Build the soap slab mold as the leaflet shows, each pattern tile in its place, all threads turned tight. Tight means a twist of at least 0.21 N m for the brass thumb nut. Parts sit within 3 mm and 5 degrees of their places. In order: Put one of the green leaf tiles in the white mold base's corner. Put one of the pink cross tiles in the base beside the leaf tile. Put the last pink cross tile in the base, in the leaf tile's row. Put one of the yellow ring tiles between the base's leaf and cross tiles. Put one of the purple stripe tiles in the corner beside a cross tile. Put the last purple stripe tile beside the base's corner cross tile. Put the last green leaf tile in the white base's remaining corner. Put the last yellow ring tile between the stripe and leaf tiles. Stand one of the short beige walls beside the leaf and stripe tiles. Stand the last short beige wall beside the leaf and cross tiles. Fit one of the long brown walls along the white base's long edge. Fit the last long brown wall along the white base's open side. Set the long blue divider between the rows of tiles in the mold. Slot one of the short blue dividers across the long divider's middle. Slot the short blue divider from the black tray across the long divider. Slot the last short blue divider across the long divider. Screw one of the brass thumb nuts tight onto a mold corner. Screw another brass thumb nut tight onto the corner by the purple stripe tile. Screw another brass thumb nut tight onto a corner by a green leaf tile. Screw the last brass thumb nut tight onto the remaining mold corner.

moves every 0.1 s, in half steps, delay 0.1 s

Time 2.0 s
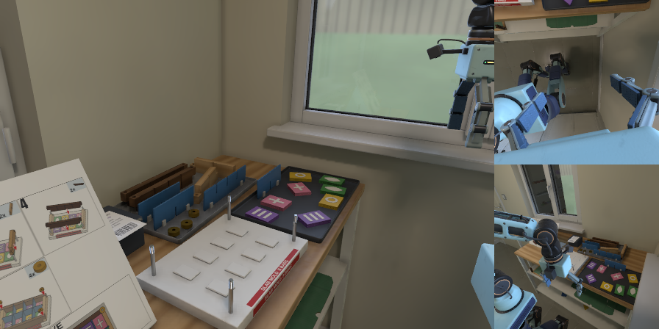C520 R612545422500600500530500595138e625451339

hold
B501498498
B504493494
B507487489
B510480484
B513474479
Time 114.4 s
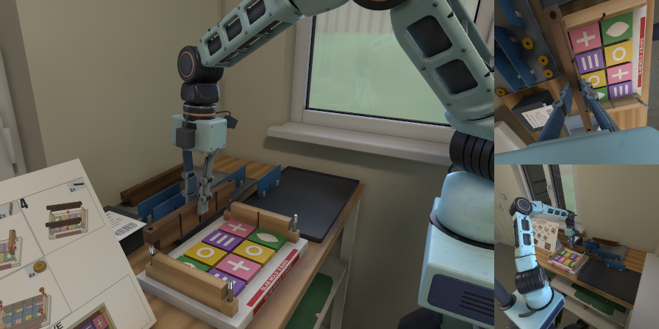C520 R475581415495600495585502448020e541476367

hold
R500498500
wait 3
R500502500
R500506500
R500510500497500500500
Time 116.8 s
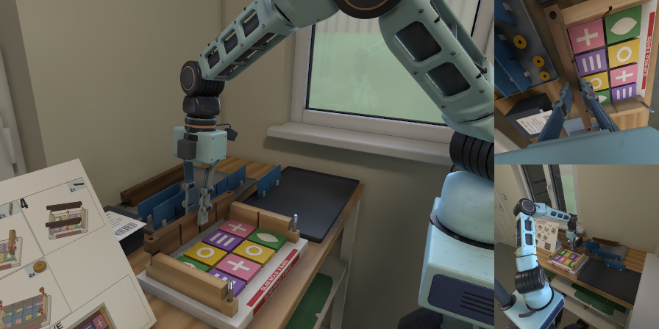C520 R475588415494599491586500448020e537478370

R497512503
R497516503
R499500501500500500500
hold
hold
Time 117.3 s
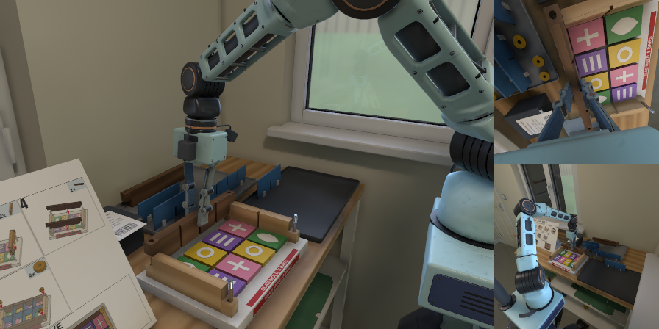C520 R475588416494599491586500448020e537478370

hold
hold
R500492500
R500484500
hold
hold
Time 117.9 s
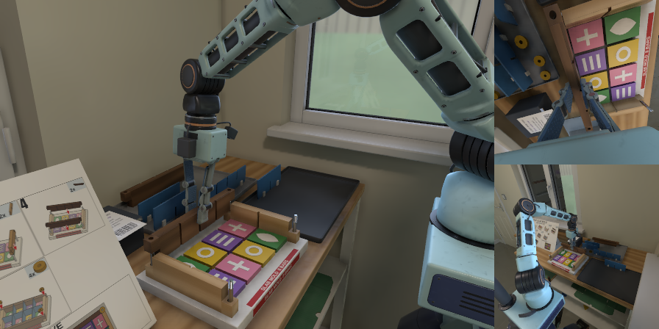C520 R475587415494599491586500448020e538478370

R500498500
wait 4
R499500499501500499500
R497500497501500496500
R497502497500500494500
hold
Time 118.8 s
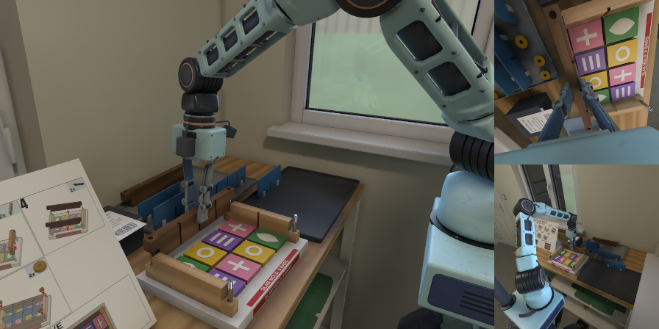C520 R474586415496600492586499448020e537478370

hold
hold
hold
R497502500
R497508500
R497512500
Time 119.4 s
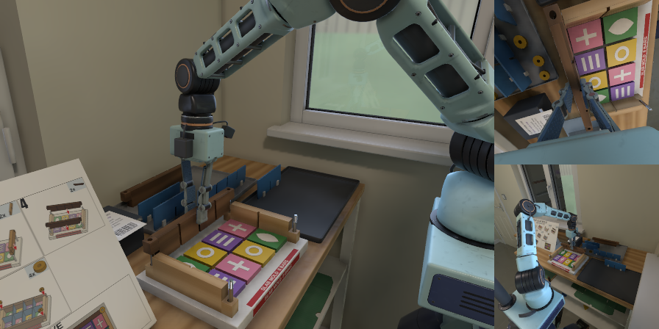C520 R474587415497600491585498448020e536479370

R497512500
R496510502
R496512502501500501500
R497512503500500503500
R497512503499500504500
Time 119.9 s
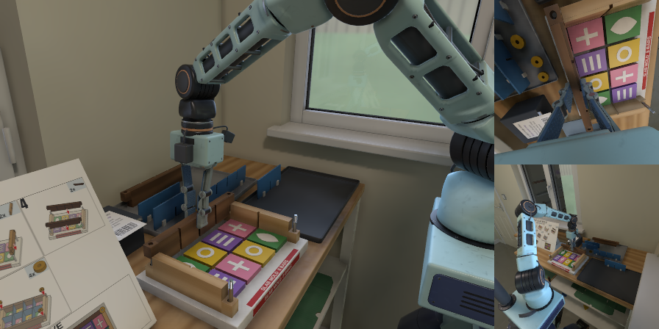C520 R474590415497600491586498448020e535480370

R497510503500500506500
R497510503
R497510503
R496512504
R497512503
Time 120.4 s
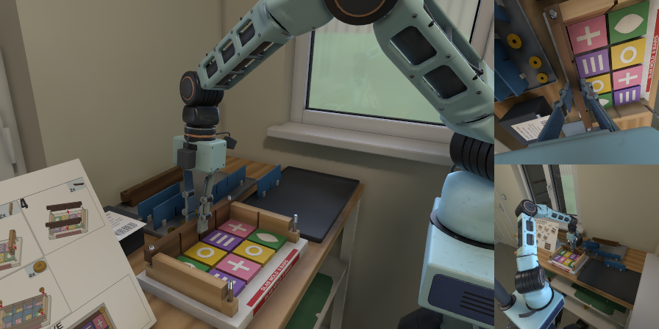C520 R474593415495599491586500448020e535480371

R497510503
R497506503
hold
hold
R500500500500500500500
hold
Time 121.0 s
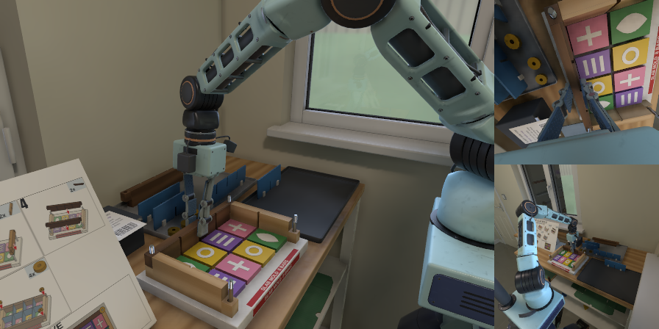C520 R474595415495599491586500448020e535481371

hold
hold
R500500500500500500510
R500500500500500500508
hold
hold
